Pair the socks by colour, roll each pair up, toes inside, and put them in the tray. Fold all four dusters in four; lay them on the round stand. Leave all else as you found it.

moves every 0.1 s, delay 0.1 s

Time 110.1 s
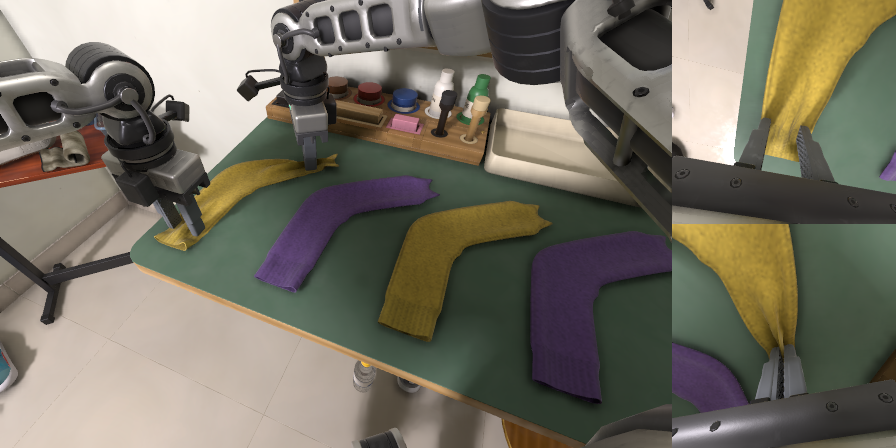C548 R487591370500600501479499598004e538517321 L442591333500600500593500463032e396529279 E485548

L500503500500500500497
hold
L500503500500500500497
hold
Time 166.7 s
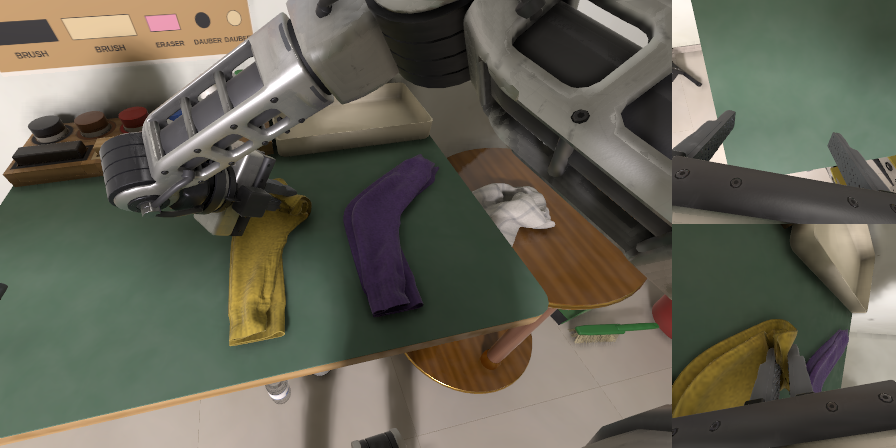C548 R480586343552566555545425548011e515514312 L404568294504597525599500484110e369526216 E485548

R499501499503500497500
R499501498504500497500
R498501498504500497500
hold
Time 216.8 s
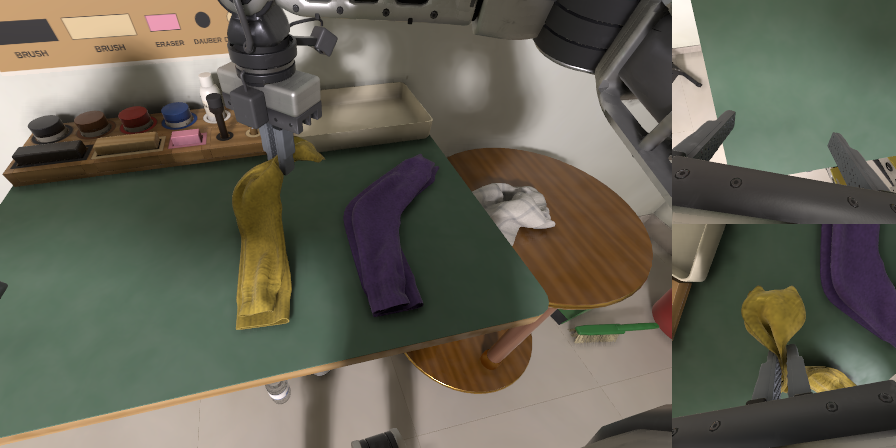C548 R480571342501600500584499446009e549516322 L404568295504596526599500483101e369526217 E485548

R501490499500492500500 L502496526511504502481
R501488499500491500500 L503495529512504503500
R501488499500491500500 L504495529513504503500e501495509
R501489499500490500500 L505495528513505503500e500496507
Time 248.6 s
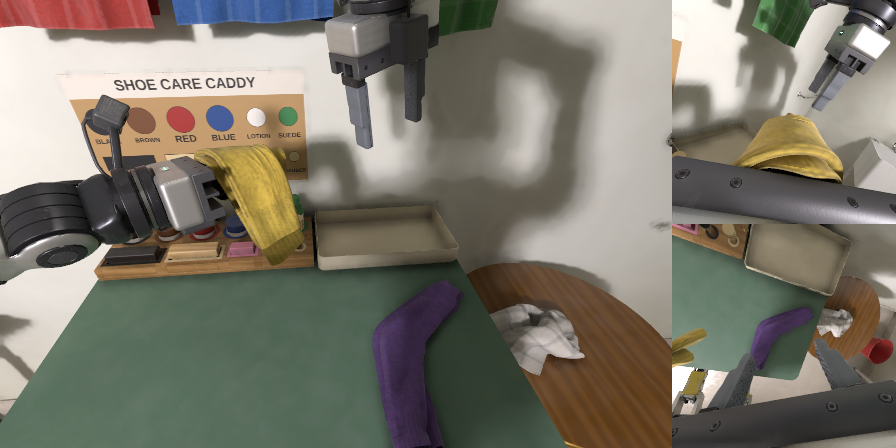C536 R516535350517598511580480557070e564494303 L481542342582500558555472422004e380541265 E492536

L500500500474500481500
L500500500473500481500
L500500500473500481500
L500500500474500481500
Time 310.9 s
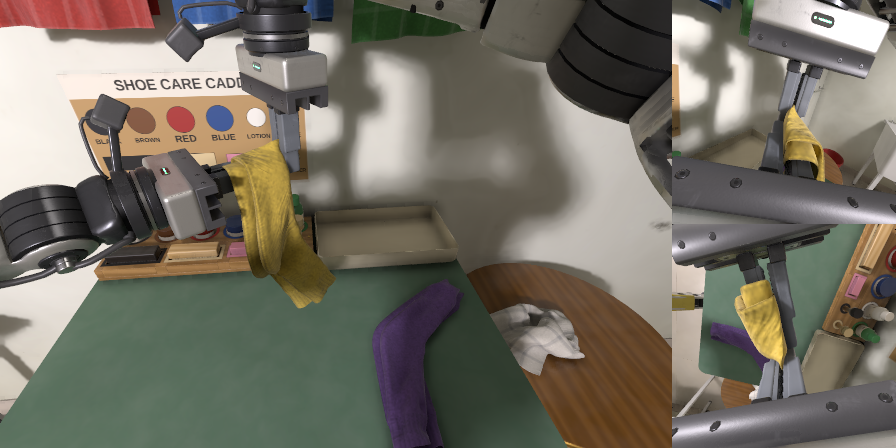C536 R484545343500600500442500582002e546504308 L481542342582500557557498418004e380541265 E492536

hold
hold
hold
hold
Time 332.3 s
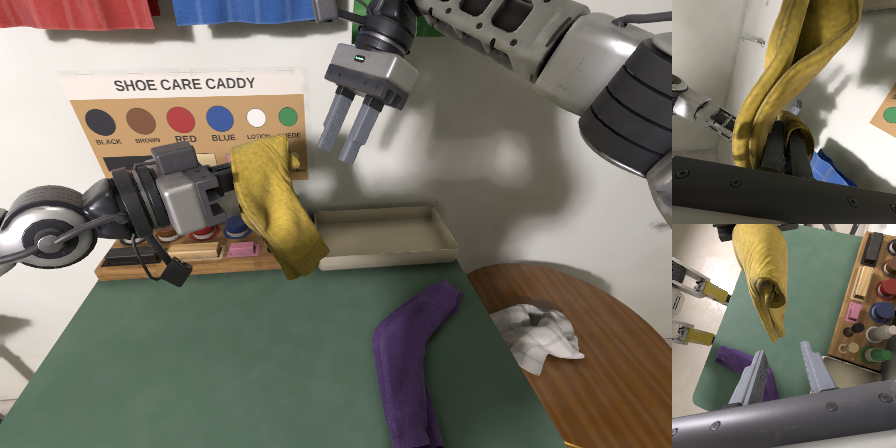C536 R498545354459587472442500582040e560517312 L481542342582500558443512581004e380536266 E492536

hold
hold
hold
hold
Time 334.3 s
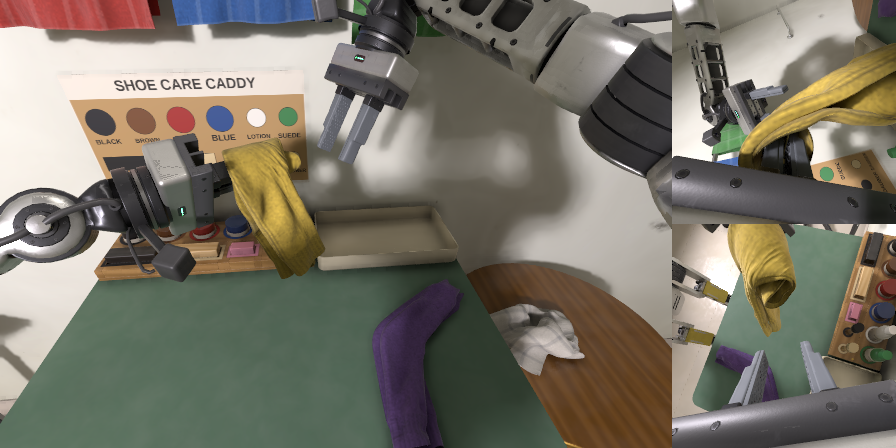C536 R498545354459587472442500582040e560517312 L481542342582500558476591535004e380541265 E492536

L500500500474500481500
L500500500473500481500
L500500500473500481500
L500500500474500481500
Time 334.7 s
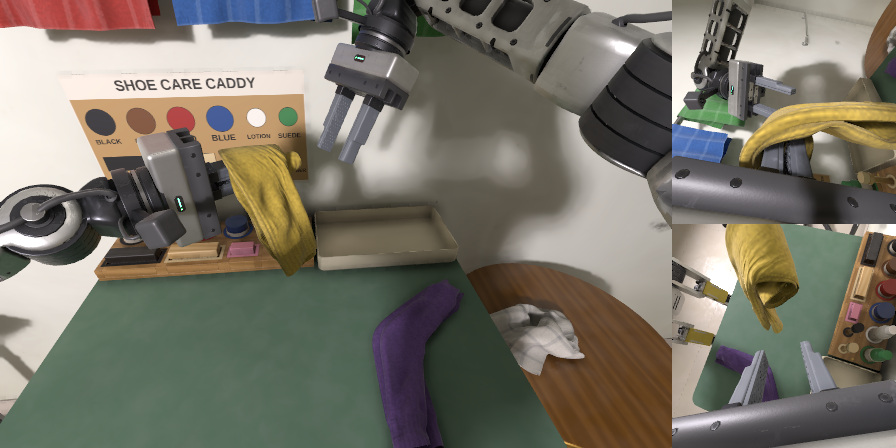C536 R498545354459587472442500582040e560517312 L481542342582500558504600495004e380541265 E492536

L500500500474500481500
L500500500474500481500
L500500500474500481500
L500500500474500481500
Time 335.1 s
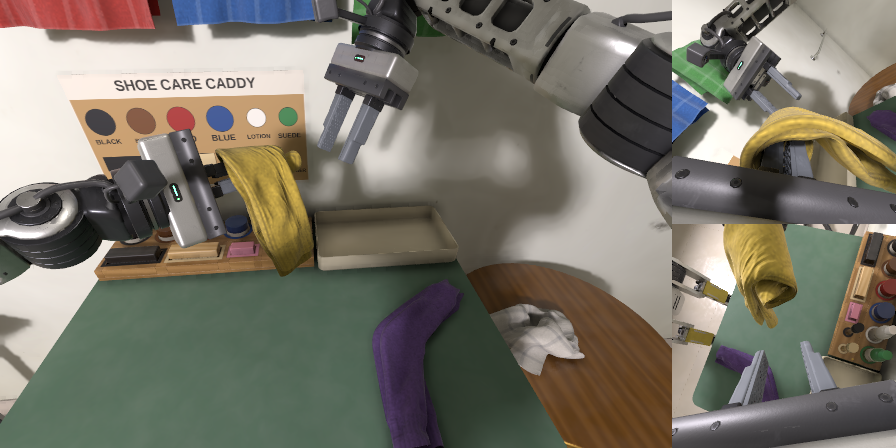C536 R498545354459587472442500582040e560517312 L481542342582500558527588462004e380542265 E492536

L500500500474500481500
L500500500474501481500
L500500500473501481500
L500500500473500481500
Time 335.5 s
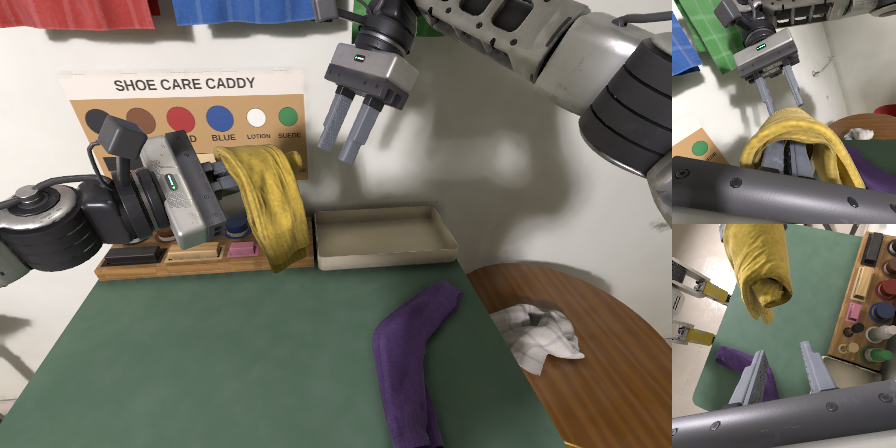C536 R498545354459587472442500582040e560517312 L481542342582499558548555432004e380542265 E492536

L500500500475500482500
L500500500480500486500
L500500500485500490500
L500500500492500494500
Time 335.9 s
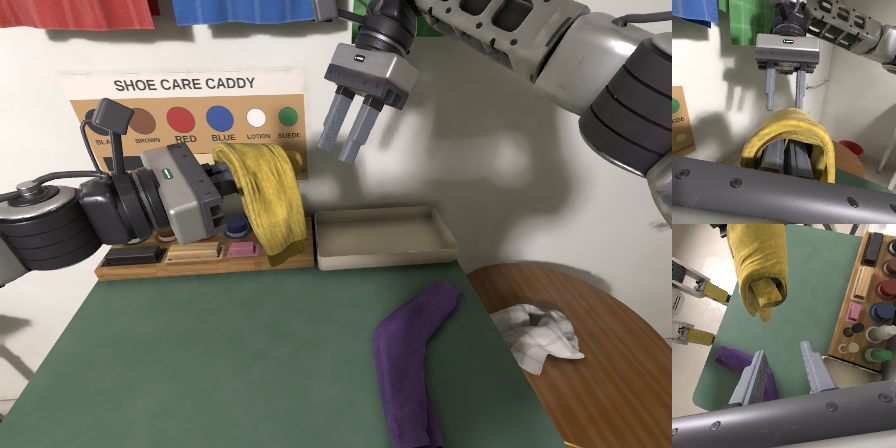C536 R498545354459587472442500582040e560517312 L481542342582500557557510419004e380541265 E492536

hold
hold
hold
hold
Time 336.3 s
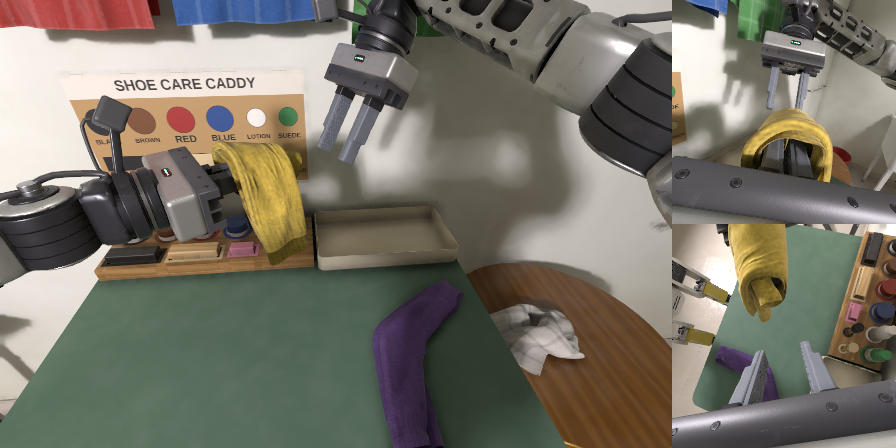C536 R498545354459587472442500582040e560517312 L481542342582500557557504418004e380542265 E492536

hold
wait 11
L500500500494500496500
L500500500487500491500
L500500500480500486500
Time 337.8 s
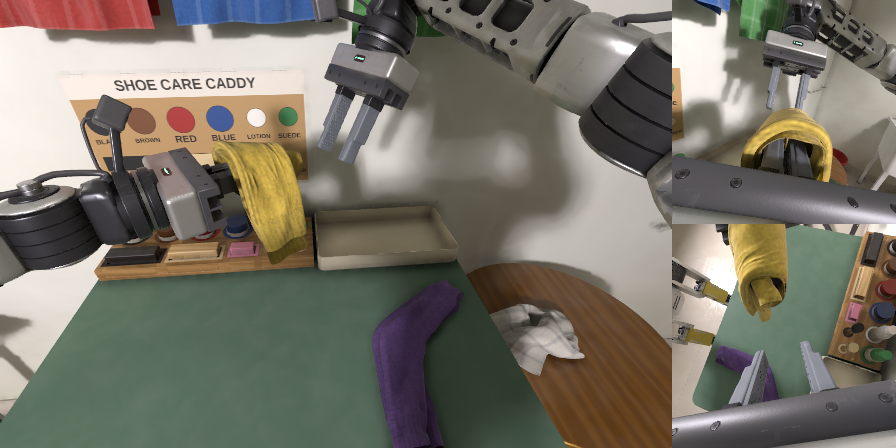C536 R498545354459587472442500582040e560517312 L481542342582500558557494418004e380542265 E492536

L500500500474500482500
L500500500472500480500
L500500500472500479500
L500500500472500479500
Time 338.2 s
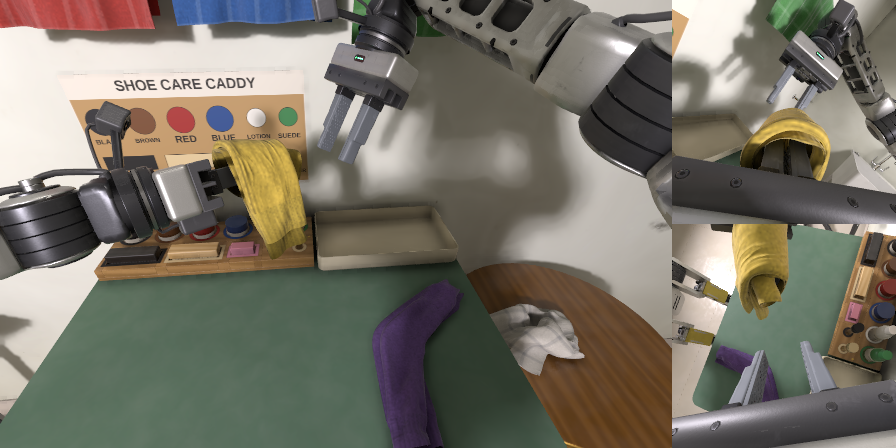C536 R498545354459587472442500582040e560517312 L481542342582500558551453428004e380541265 E492536

L500500500472500480500
L500499500472500480500
L500500500472500480500
L500500500472500480500
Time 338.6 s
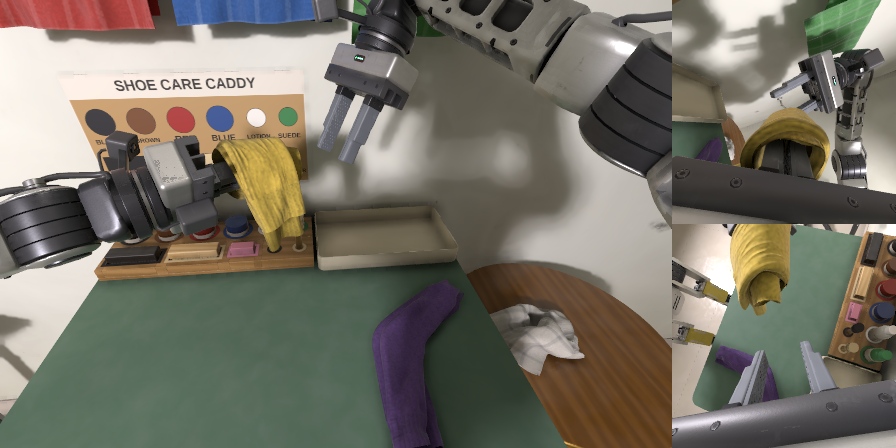C536 R498545354459587472442500582040e560517312 L481542342582500558527412462004e380542265 E492536

L500500500472500480500
L500500500472500480500
L500500500472500480500
L500500500473500480500
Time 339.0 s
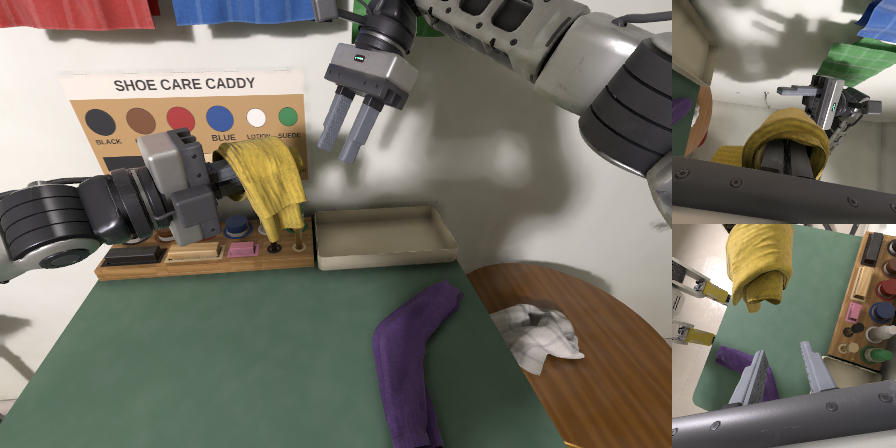C536 R498545354459587472442500582040e560517312 L481542342582500558501400498004e380542265 E492536

L500500500473500480500
L500500500472500480500
L500500500472500480500
L500500500472500480500
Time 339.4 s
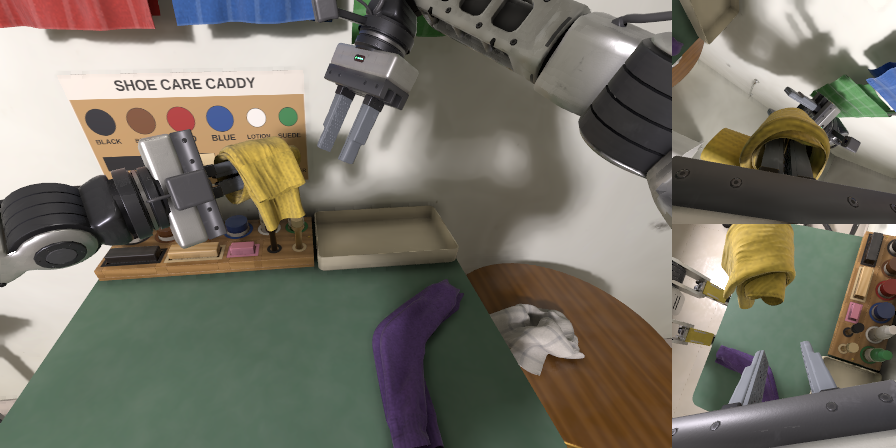C536 R498545354459587472442500582040e560517312 L481542342582500558473412539004e380542265 E492536

L500500500473500480500
L500499500478500484500
L500500500485500489500
L500500500492500494500
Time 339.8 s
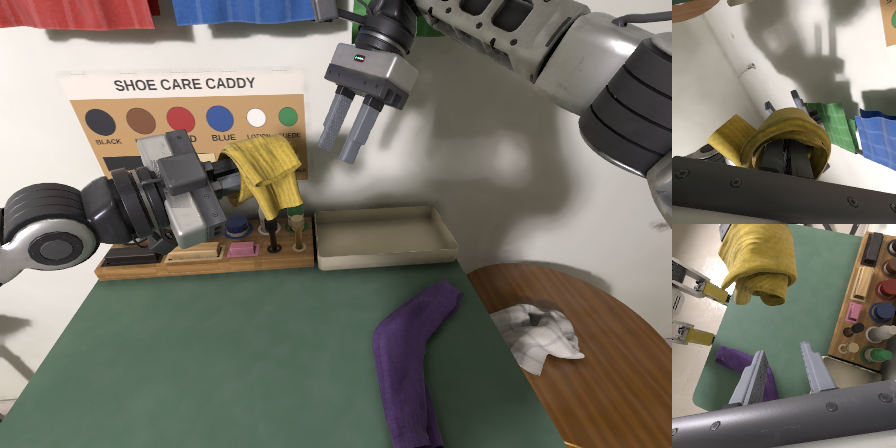C536 R498545354459587472442500582040e560517312 L481542342582500558453441566004e380542265 E492536

hold
hold
hold
R500501500501500498540
R500502499502500497540
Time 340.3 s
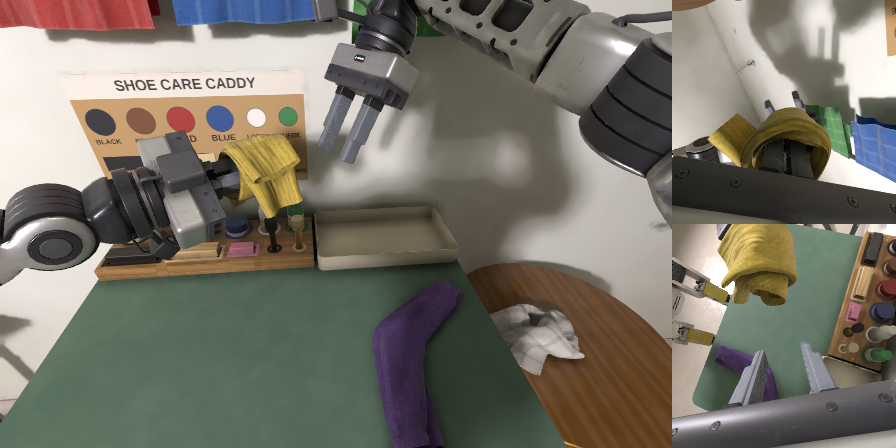C536 R498545354460587472442500582040e559517312 L481542342582500558451446569004e380543265 E492536

R499502499503500495540
R499503499504500494514
R497503498505500493500
R496503497505500493500
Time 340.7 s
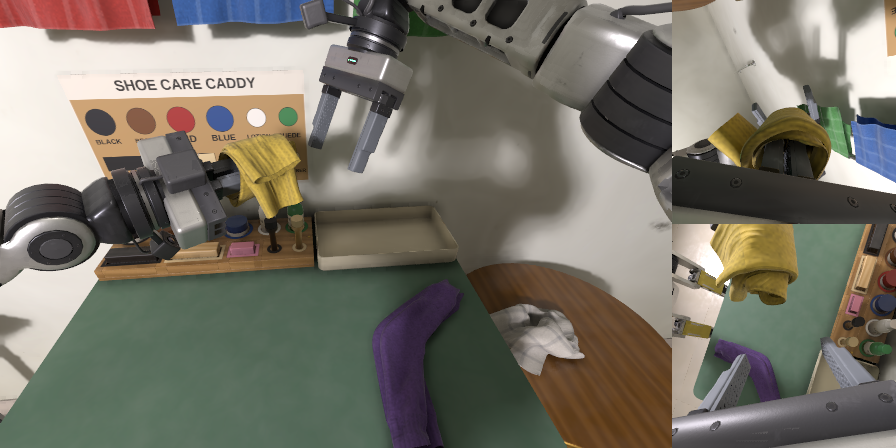C536 R498546354466591476442500582084e559516312 L481542342582500558451446569004e380543265 E492536

R495503496505500493500
R494503495505500493500
R493503494505500493500
R492503494505500492500
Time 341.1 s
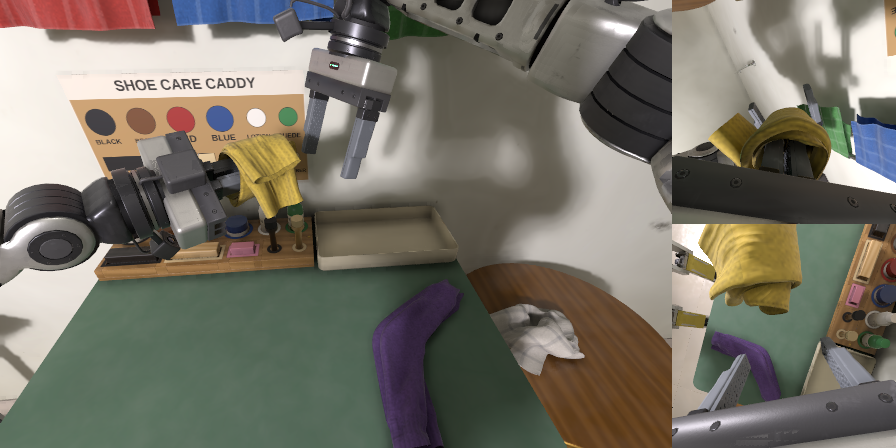C536 R495548351478596484442500582084e557513312 L481542342582500558451446569004e380543265 E492536

R492503494505500492500
R491504494505500493500
R491504493506500493500
R489503492505500493500
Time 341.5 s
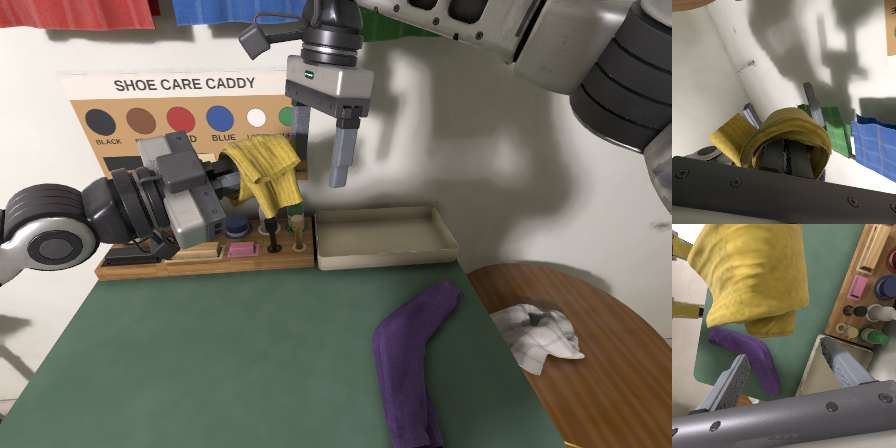C536 R491549349489599492443500582084e553510311 L481542342582500558451446569004e380543265 E492536

R488502491505500493500
R487503491505500493500
R489502492504500495500
R492501494502500497500
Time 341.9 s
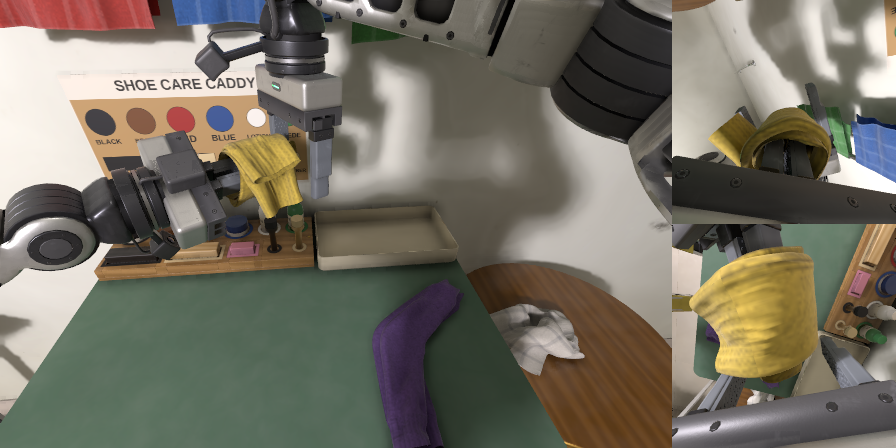C536 R486550345499600499443500582084e548508310 L481542342582500558451446569004e380543265 E492536

R496501497
hold
R500500500500500500500
hold
R500500500500500500494
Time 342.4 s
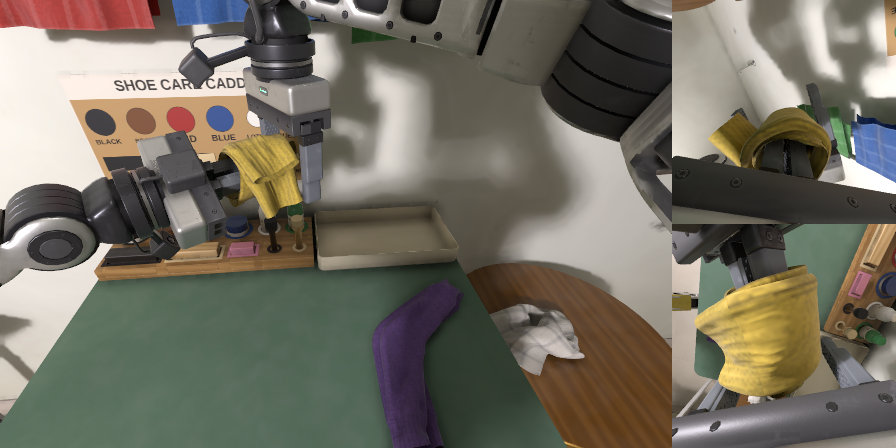C536 R485550344500600500443500582084e547508310 L481542342582500558451446569004e380543265 E492536

hold
hold
R500500500500500500494
hold
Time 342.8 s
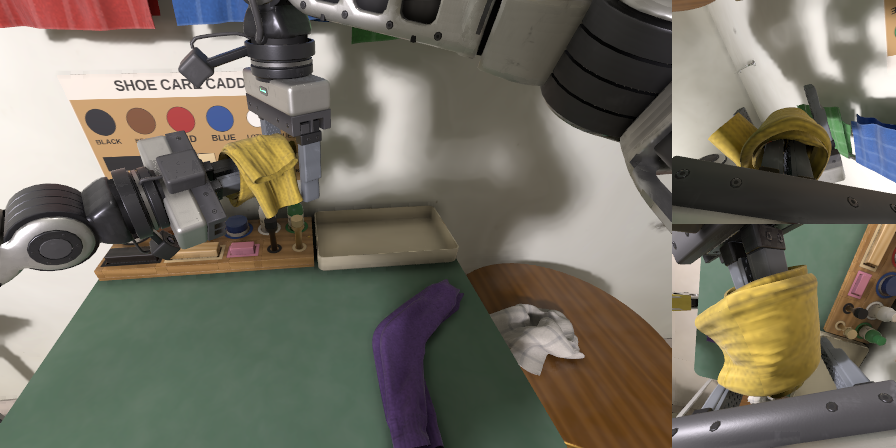C536 R485550344500600500443500582072e547508310 L481542342582500558451446569004e380543265 E492536

R500500500500500500494
hold
R500500500500500500494
hold
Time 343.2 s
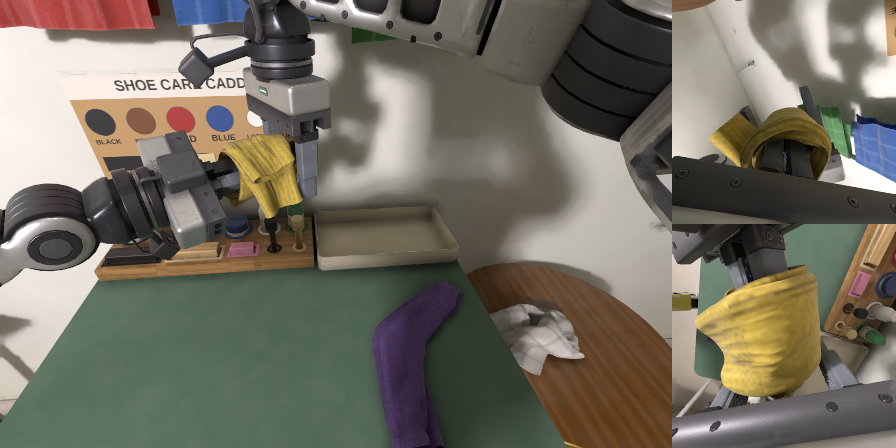C536 R485550344500600500443500582060e547508310 L481542342582500558451446569004e380543265 E492536

R500500500500500500494
hold
R500500500500500500494
hold
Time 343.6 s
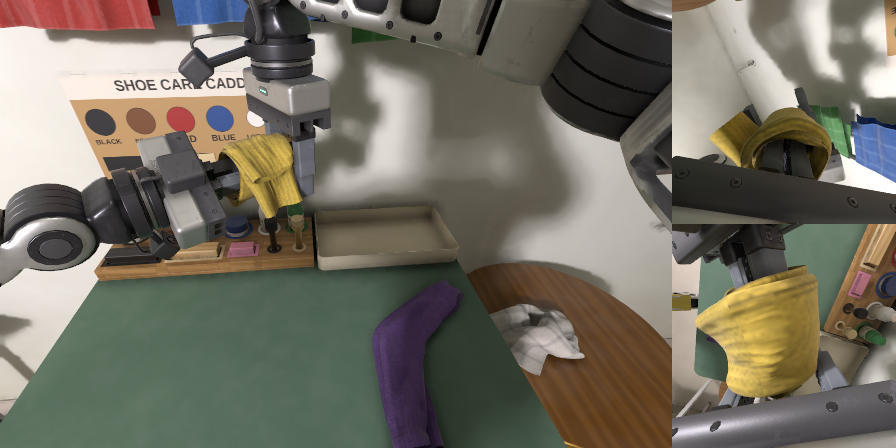C536 R485551344500600500443500582048e547508310 L481542342582500558451446569004e380543265 E492536

R500500500500500500494
hold
R500500500500500500494
hold
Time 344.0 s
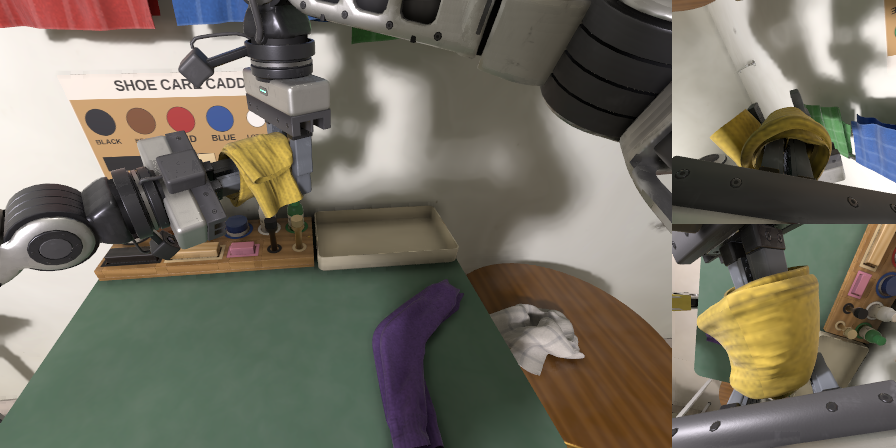C536 R485551344500600500443500582036e547508310 L481542342582500558451446569004e380543265 E492536

R500500500500500500494
hold
R500500500500500500494
hold
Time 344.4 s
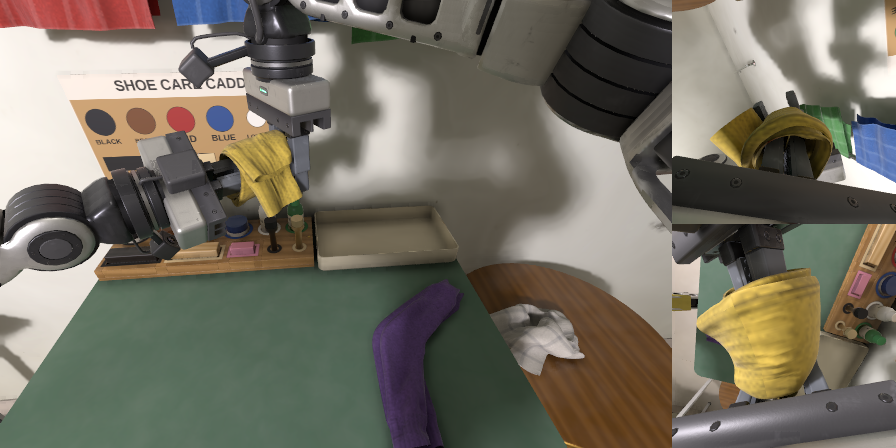C536 R485550344500600500443500582025e547508310 L481542342582500558451446569004e380542265 E492536

R500500499500500500494
hold
R500500499500499500494
hold
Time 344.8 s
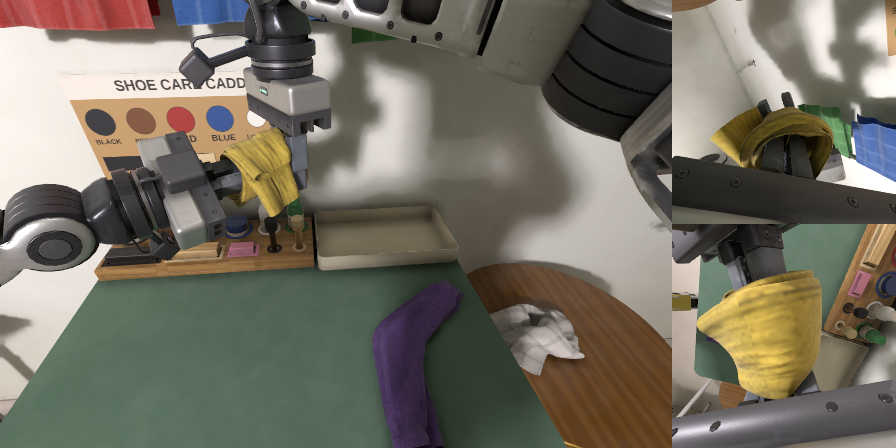C536 R485551344500600500443500582014e547508310 L481542342582500558451446569004e380542265 E492536

R500500499500500500496
hold
R499500499500500500497
hold
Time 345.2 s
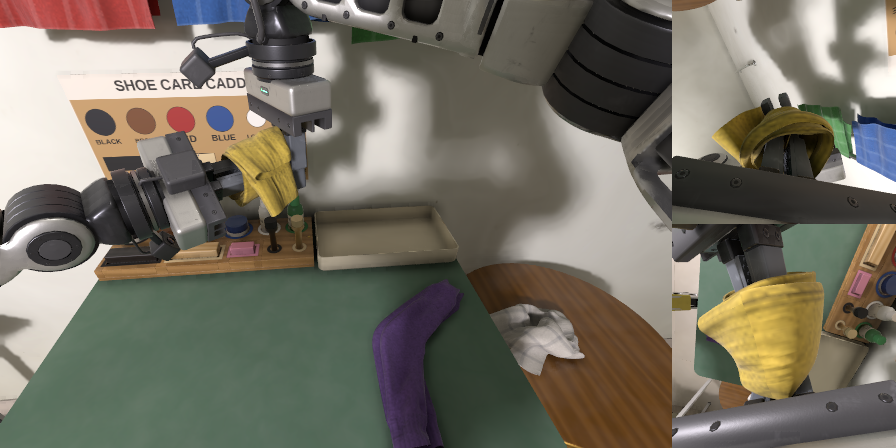C536 R485551344500600500443500582008e547508310 L481542342582500558451446569004e380542265 E492536

R499500499500500500497
hold
hold
hold
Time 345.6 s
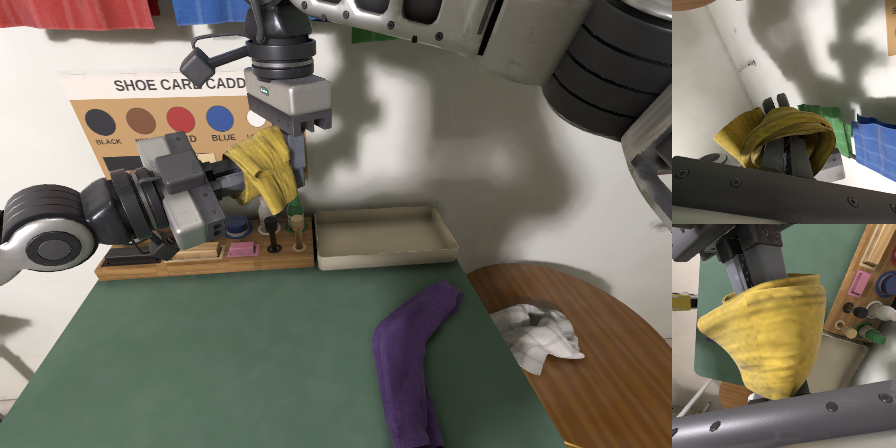C536 R485551345500600500443500582007e547508310 L481542342582500558451446569004e380542265 E492536

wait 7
L500500502500500500510
L500500502500500500505
hold
hold
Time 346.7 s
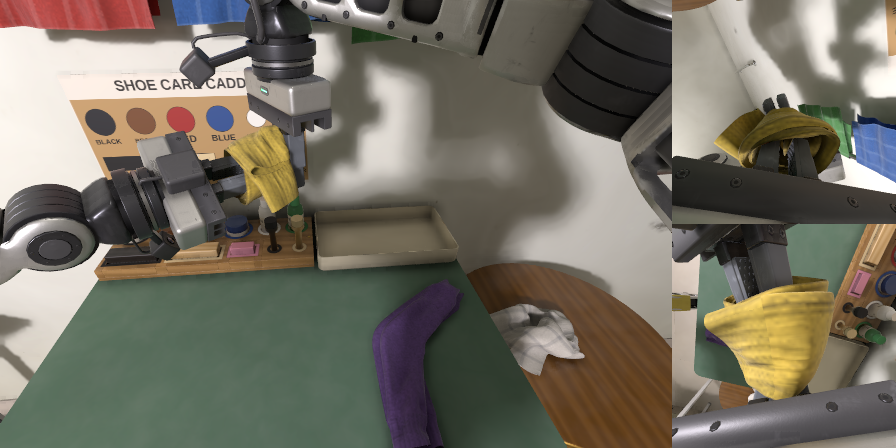C536 R485550344500600500443500582006e547508310 L481542342582500557451446569008e380541265 E492536

L500500501
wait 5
R500500500
R502500501500499500500
R503500502
R505500503
R506500504
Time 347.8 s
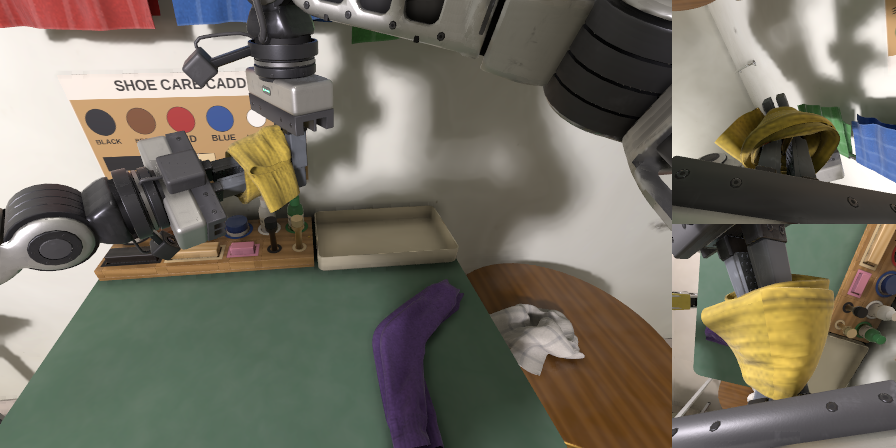C536 R486550345500600500442500582006e547508310 L481542342582500557451446569008e380541265 E492536

R506500504
R506500504
R506500504
R506500504
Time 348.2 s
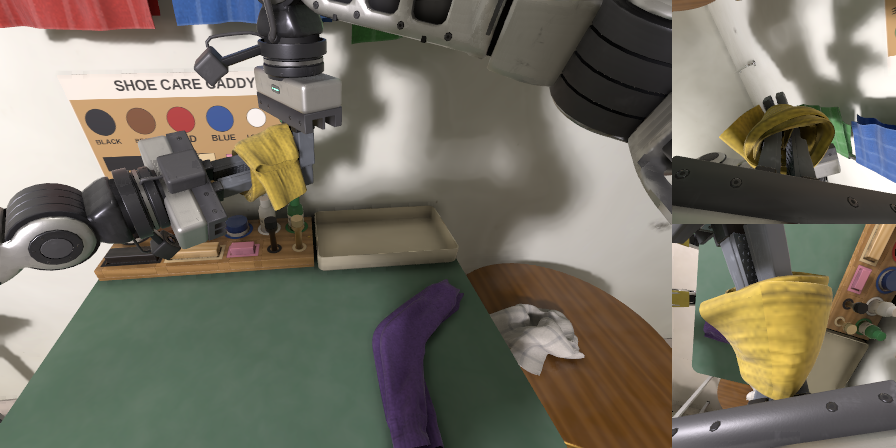C536 R488551346500600500442500582006e549508310 L481542342582500558451446569008e380541265 E492536

R505500504
R504500503
R502500502
R501500501
